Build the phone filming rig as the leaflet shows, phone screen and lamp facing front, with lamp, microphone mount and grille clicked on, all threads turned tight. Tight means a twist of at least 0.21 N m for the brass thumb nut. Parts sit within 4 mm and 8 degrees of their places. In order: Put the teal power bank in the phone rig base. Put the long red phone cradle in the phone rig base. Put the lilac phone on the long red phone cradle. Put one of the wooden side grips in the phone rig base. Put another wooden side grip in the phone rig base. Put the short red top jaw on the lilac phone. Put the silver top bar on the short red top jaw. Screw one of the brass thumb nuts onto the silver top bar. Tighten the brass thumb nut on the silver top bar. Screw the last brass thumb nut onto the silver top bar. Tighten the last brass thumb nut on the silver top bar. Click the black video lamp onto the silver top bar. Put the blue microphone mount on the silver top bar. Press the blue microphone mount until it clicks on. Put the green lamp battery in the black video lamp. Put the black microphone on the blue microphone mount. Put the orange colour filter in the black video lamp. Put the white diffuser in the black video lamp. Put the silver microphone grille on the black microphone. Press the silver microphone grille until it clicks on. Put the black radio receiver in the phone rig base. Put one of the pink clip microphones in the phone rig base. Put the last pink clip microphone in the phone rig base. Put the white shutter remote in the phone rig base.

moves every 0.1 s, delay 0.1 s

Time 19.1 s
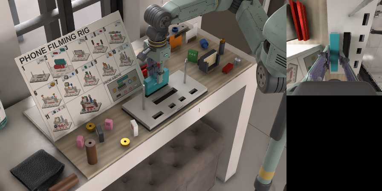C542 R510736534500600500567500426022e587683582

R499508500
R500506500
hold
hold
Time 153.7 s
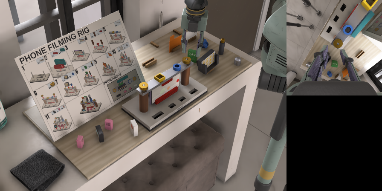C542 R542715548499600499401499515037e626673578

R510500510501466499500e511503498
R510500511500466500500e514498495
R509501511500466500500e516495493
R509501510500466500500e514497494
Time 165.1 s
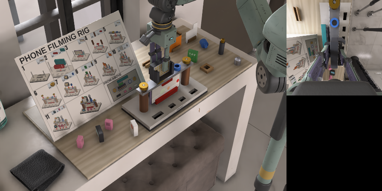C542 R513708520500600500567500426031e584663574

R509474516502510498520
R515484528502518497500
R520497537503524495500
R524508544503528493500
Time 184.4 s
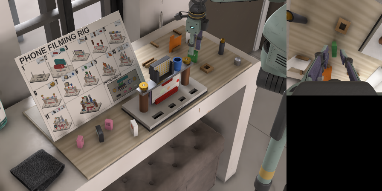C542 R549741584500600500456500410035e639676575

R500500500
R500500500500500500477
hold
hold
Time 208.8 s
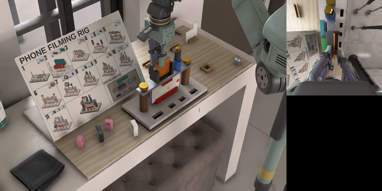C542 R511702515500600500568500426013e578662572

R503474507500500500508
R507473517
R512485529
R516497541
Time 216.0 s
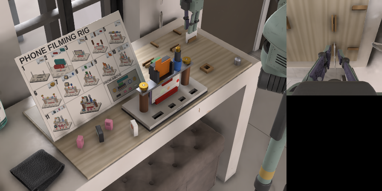C542 R548737618500600500433500574021e629675578

hold
hold
hold
hold
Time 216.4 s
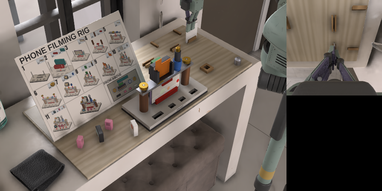C542 R548737618500600500433500574000e629675578

hold
R500489500
R500477498500499500500
R500467489500492500500
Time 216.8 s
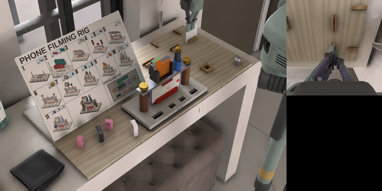C542 R548736618500600500433500574000e629674578

R500466479500484500500
R499468469500476500500
R499471463500470500500
R499475458500467500500
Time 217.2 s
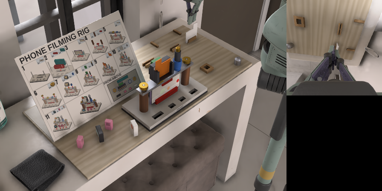C542 R547723610500600500420500559000e631668575

R499476456500466500500
R499476455499466499500
R499476455499465499500
R499477456499465500500
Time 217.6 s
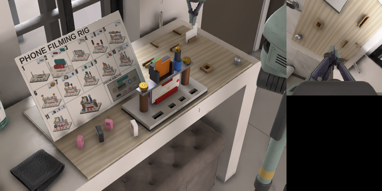C542 R547713595499600501402499522000e634665572

R499477455499465500500e499502501
R499476455499465500500
R498477455499465500500
R498477456499465500500
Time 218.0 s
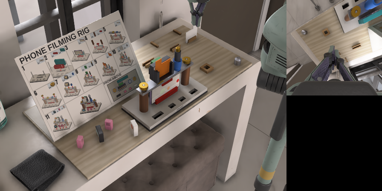C542 R547702574500600501406500467000e635664571

R499477455499465499500
R499476455499465499500
R498476455499465500500
R498476456499466500500
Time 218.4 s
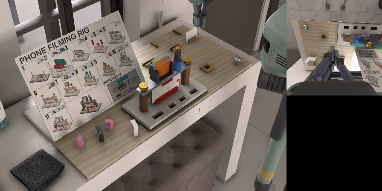C542 R547694558500600501428500430000e630663573

R498477456499466500500
R494479458499465499500
R489481461499465499500
R483485467499466500500e453499505
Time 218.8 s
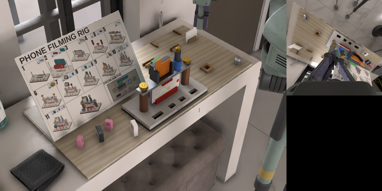C542 R546683538500600500476500403000e619661574

R477489471499466500500
R470494477499465500500
R465498481500465500500e450501497
R463502485500468500500e456501494
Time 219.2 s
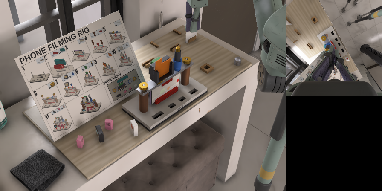C542 R537678526500600500525500403000e598661576

R465506486500471500500e462502494
R472513489500477500500e476501495
R480520493500484501500e491501498
R490523497500492501500e500504502
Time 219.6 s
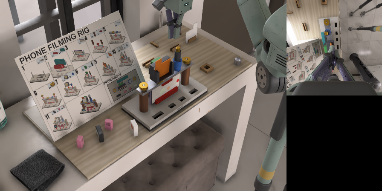C542 R523681520501600500562499421000e583661573

R496522500499497501500e503508505
R500514501e503507505
hold
R500500500
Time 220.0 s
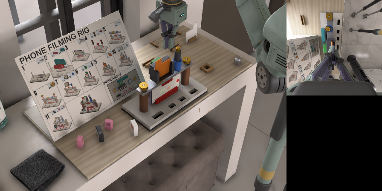C542 R520689519501600499568499427000e583663574

hold
hold
hold
R506500516500500500521
R511501533e529504508
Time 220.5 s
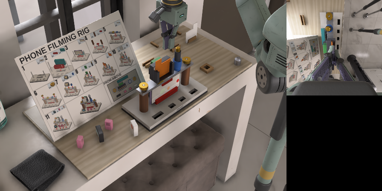C542 R520689519500600499568499426000e583663574

R516506547e541505509
R517512552e548505508
R517516553501500500500e547507506
R518518554e547504502
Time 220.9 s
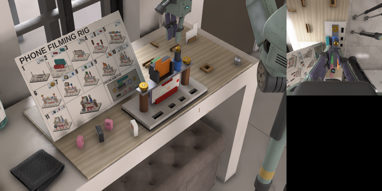C542 R526691536500600499568499426021e597666578

R518517553e542505500
R518517554e540503497
R518517553e535503496
R518518554e530509498
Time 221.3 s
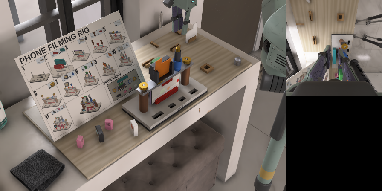C542 R532698555500600499568500426021e615668578

R517517553e523513500
R517518554e522504496
R517517553e519502496
R518517554e515509499
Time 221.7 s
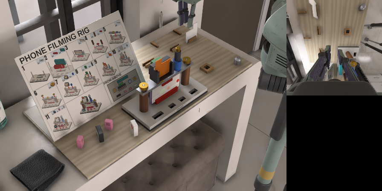C542 R540706580500600499568499426021e626672577

R517517553e509514502
R517518554e507511501
R517517553e505500498
R517518551e503500499
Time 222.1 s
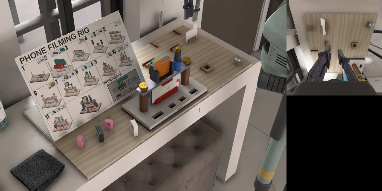C542 R548713603500600499568499426021e631676578

R515521546e500506502
R511525538
R506528524
R502526511
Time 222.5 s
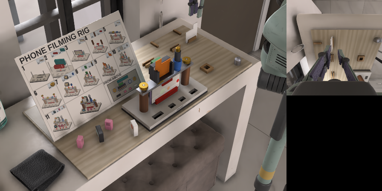C542 R554722622500600499567499426021e631678578

R499517502
hold
hold
R500500500
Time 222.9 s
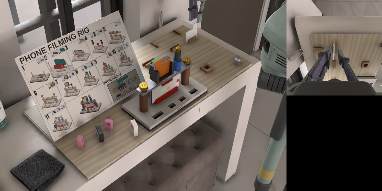C542 R555729625500600500568500426021e632682579

R500501500
R500508500
R499516499
R500521500
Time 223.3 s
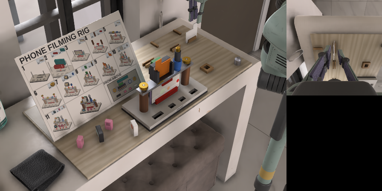C542 R555731624500600500568500426021e632682579

R500519500
R500512500
hold
hold
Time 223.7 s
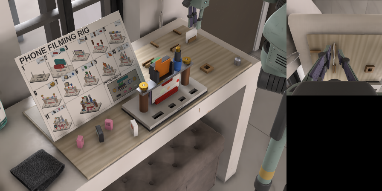C542 R555738624500600500568500426021e633686580

R500499500500500500479
hold
R500500500
hold
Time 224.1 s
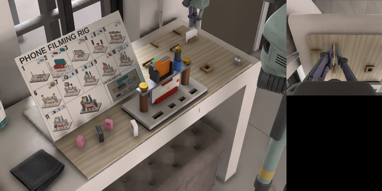C542 R555737624500600500568500426014e633686580

hold
hold
hold
hold
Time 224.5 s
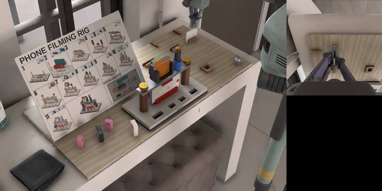C542 R555738624500600500568500426002e633686580

hold
hold
R500489500
R500477497
R498468483
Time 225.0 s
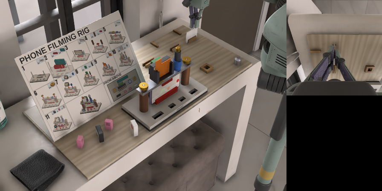C542 R555737624500600500568500426002e632685579

R497468468
R496471457500500500500
R495472452
R495475450
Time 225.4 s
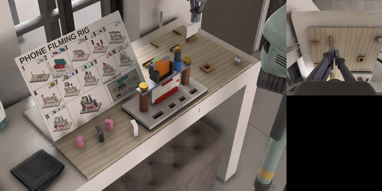C542 R554724613500600501568501426002e635678577

R495474449
R495474448
R496475449
R495475448
